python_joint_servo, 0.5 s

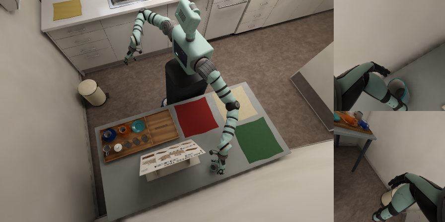R joints 32 83 -37 132 73 -81 86, 403 -293 1004, -5 0 -100, 100 0 -5, 72, tips 13 -3 105, 18 81 105, 3 82 106. L joints -22 61 32 71 61 -59 75, 242 793 917, 31 -4 -95, -10 -99 1, 80, tips 13 7 104, 18 -84 106, 4 -86 105. Torso joints 318. Base. Camera 556 690 2066, -18 -35 -92, -88 48 -2
right.servo_j([0.553, 1.440, -0.641, 2.312, 1.277, -1.406, 1.496])
right.gripper.move(0.072)
right.move_thumb(0.013, -0.003, 0.105)
right.move_index(0.018, 0.081, 0.105)
right.move_middle(0.003, 0.082, 0.106)
left.servo_j([-0.381, 1.056, 0.555, 1.242, 1.061, -1.025, 1.314])
left.gripper.move(0.080)
left.move_thumb(0.013, 0.007, 0.104)
left.move_index(0.018, -0.084, 0.106)
left.move_middle(0.004, -0.086, 0.105)
torso.move(0.318)
base.move(0.000, 0.000, 0.000)

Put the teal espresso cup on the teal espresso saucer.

left.servo_j([-0.345, 1.028, 0.518, 1.207, 1.017, -0.982, 1.300])
left.move_index(0.018, -0.086, 0.106)
